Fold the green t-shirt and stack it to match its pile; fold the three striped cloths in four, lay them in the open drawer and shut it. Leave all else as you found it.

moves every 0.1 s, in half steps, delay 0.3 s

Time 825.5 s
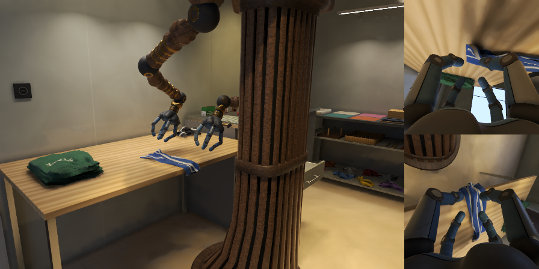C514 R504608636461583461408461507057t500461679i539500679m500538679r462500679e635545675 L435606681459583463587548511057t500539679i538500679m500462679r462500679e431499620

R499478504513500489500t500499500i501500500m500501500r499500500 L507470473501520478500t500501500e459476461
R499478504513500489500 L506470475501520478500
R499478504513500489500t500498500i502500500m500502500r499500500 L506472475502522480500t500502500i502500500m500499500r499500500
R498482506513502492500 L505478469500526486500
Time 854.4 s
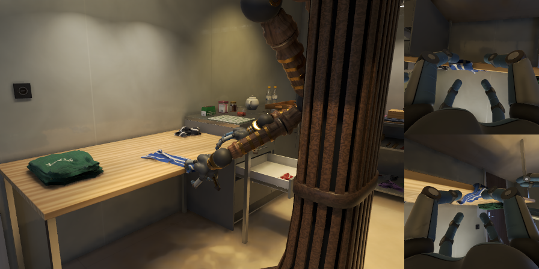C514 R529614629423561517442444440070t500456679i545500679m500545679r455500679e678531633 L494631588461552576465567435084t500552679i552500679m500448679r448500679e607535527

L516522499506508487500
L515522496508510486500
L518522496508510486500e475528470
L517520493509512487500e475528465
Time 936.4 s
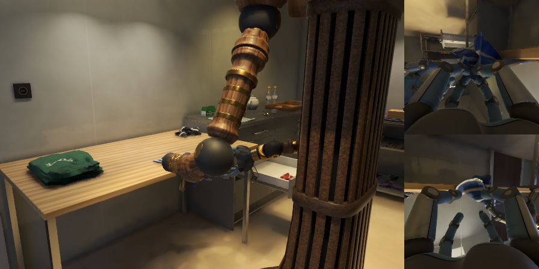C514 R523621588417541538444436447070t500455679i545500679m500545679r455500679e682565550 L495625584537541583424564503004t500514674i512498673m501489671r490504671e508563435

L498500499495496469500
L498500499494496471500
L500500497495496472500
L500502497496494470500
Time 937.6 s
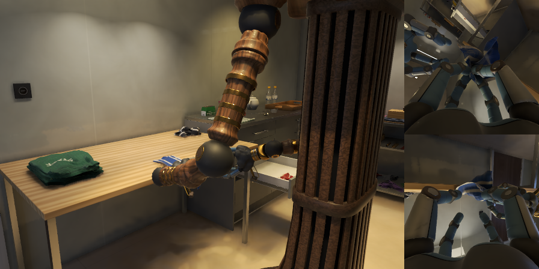C514 R523621588417541538444436447070t500455679i545500679m500545679r455500679e682565550 L494626582550520584482598487004t500513674i512498673m501489671r490504671e509567444

L501502498495494469500
L500500497495494469500
L500500497495496472500e499502509
L500502497495496472500
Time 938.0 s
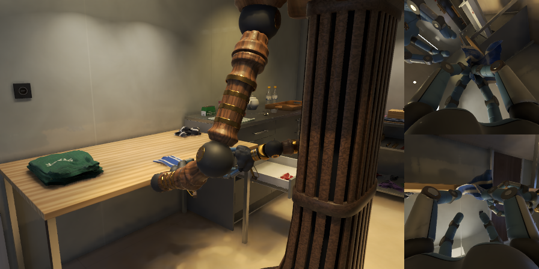C514 R523622588417541538444436447070t500455679i545500679m500545679r455500679e682565550 L493626582551512585505598483004t500513674i512498673m501489671r490504671e510568447

L500502497494496471500
L501500498495496469500
L501500498496496470500
L501500498495496472500e504504505
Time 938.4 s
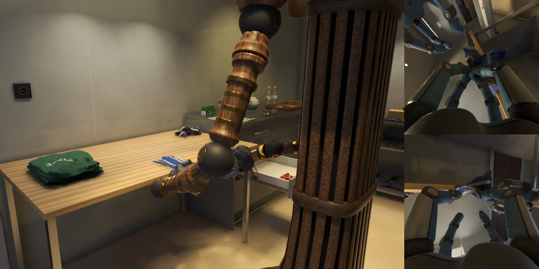C514 R523622588417541538444436447070t500455679i545500679m500545679r455500679e682565550 L493626582549503587529594480004t500513674i512498673m501489671r490504671e511569449

L500502497494496471500
L500500497495494469500
L500500497496494470500
L501500498497496473500e505502503
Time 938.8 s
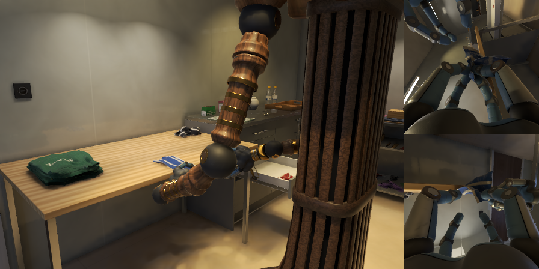C514 R523622588417541538444436447070t500455679i545500679m500545679r455500679e682565550 L492626581546496589550584478004t500513674i512498673m501489671r490505671e512570451

L503500500497498483500
hold
hold
hold
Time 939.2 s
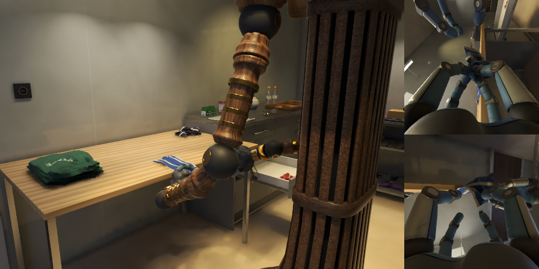C514 R523622588417541538444436447070t500455679i545500679m500545679r455500679e682565550 L491627581541489591569569477004t500513674i512498673m501489671r490505671e514571452

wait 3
R492492501499494494500t500501500i499500500r501500500e497506532
R482486502496488488500t500507498i491500497m500491497r509500497e492512563
R478484499495486487500t500503500i498500500m500498500r503500500
R480484498495484487500t500505500i496500500m500496500r504500500
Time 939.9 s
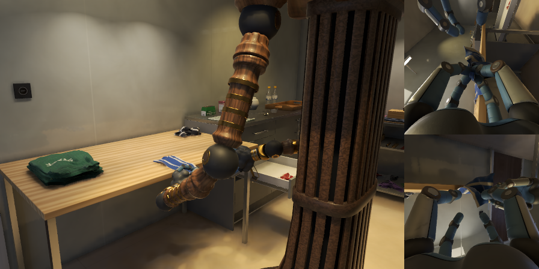C514 R523622588417542537444436447070t500455679i545500679m500545679r455500679e682565550 L491627581540488591570567477004t500513674i512498673m501489671r490505671e514571452

R477482498495484487500t500503501i498500502m500499502r502500502
R477486498495486487500t500504501m500497501r504500501
R481494499497492490500t500503500i496500500m500496500r504500500
R484504501t500507497i490500496m500490496r510500496
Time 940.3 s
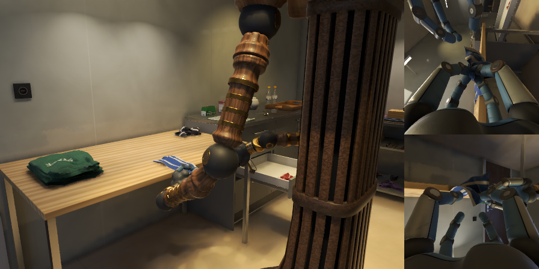C514 R519619588418550528444439444062t500459679i541500678m500541678r459500678e679568566 L491627581540489591570567477004t500513674i512498673m501489671r490505671e514571452

R484508501t500511496i484500494m500484494r516500494
R485508504t500500501i500500501m500500501r500500501
R485510504t500496502m500505503r495500503
R485508504
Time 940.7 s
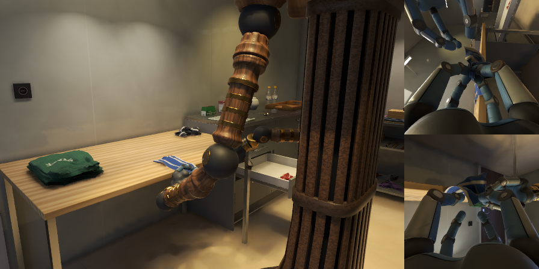C514 R513618587420556521444442441048t500466678i533500677m500534677r467500677e674571574 L491627581540489591570567477004t500513674i512498673m501489671r490505671e514571452

R486508502i504500501r496500501
R486510502
R486508502
R486508502
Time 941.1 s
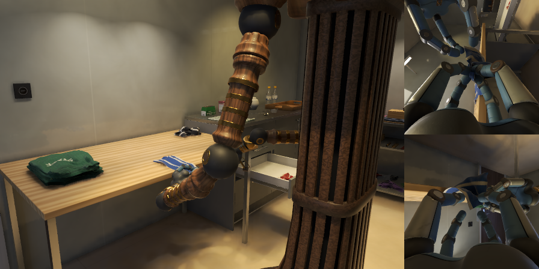C514 R509621588420556521444442441051t500465679i535500679m500535679r466500679e670572573 L491627581540489591570567477004t500513674i512498673m501489671r490505671e514571452

R486510502
R486508502
R493504503
hold
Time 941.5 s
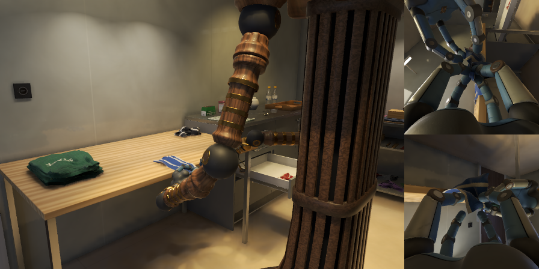C514 R506623589420556521444442441051t500465679i536500679m500536679r464500679e666574573 L491627581540489591570567477004t500513674i512498673m501489671r490505671e514571452

R503498500
hold
hold
hold
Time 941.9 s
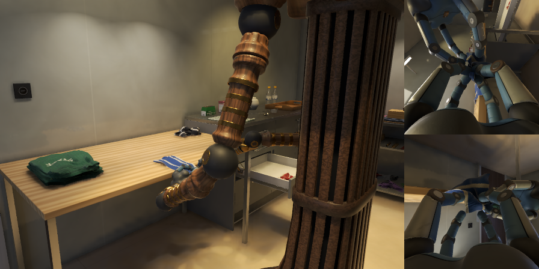C514 R504624589420556521444442441051t500465679i536500679m500536679r464500679e664574573 L491627581540489591570567477004t500513674i512498673m501489671r490505671e514571452

hold
hold
hold
Rt500501500i499500500m500499500r502500500
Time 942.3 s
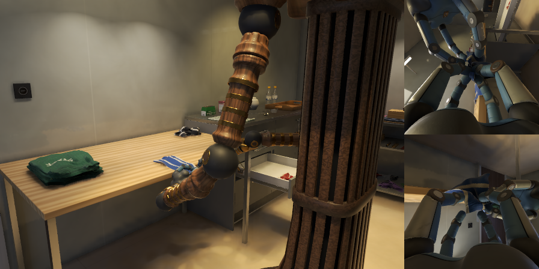C514 R504624589420556521444442441051t500465679i536500679m500536679r464500679e664574573 L491627581540489591570567477004t500513674i512498673m501489671r490505671e514571452

Rt500505500i495500500m500495500r506500500
hold
Rt500505500i495500500m500495500r506500500
Rt500505500i495500500m500495500r504500500
Rt500505498i492500497m500493497r508500497
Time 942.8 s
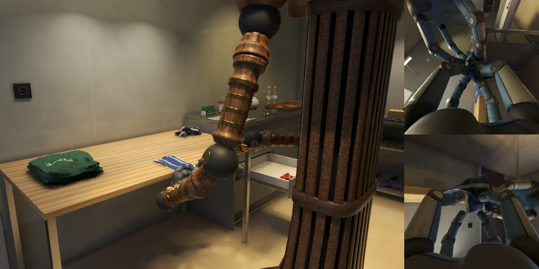C514 R504624589420556521444442441049t500466679i535500679m500535679r466500679e664574573 L491627581540489591570567477004t500513674i512498673m501489671r490505671e514571452

Rt500514494i479500490m500480490r521500490
Rt500519490i472500484m500472484r529500484
Rt500514493i479500489m500479489r521500488
Rt500516490i478500485m500477485r522500484
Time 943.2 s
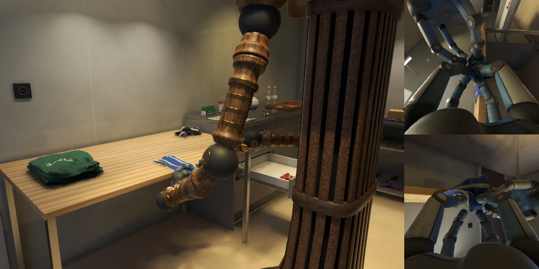C514 R504624589420556521444442441036t500473678i528500679m500528679r473500679e664574573 L491627581540488591570567477004t500513674i512498673m501489671r490505671e514571452

Rt500517489i475502482m502475482r524501482
Ri474502481m502474481
Rt500516489r525501482
Rt500490507i515502508m502515508r484501509
